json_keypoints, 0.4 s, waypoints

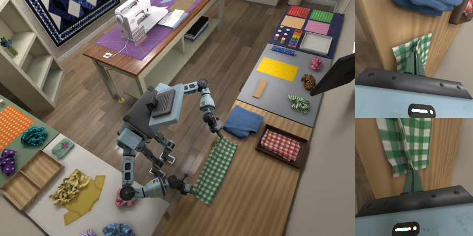R 602 -292 58, 70 15 -70, 69 15 71, 2. L 594 234 56, 69 -17 -70, 68 -17 71, 2. Base. Camera 774 -615 1576, -33 46 -82, 87 49 -8
{"right": {"points": [518.5, -309.7, 141.7, 594.6, -293.3, 49.7, 609.7, -290.1, 65.4]}, "left": {"points": [511.3, 254.4, 140.2, 601.3, 231.6, 63.5, 586.3, 235.4, 47.9]}, "base": [0.0, 0.0, 0.000]}

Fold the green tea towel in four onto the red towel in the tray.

{"right": {"points": [508.7, -309.7, 113.3, 586.2, -292.2, 22.6, 602.0, -288.8, 39.9]}, "left": {"points": [501.1, 256.7, 112.5, 591.8, 232.8, 36.9, 578.4, 236.3, 22.5]}}
